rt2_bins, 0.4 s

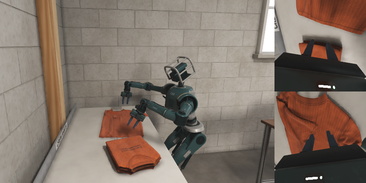R 507 -332 925, 15 -1 -99, -93 -33 -14, 41. L 511 271 925, 50 -4 -86, -86 6 -51, 40. Base. Camera 670 1663 1527, -14 -96 -23, -99 14 0

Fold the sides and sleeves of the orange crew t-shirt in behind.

0 71 148 117 129 141 131 166 101 114 117 130 162 128 163 128 128 128
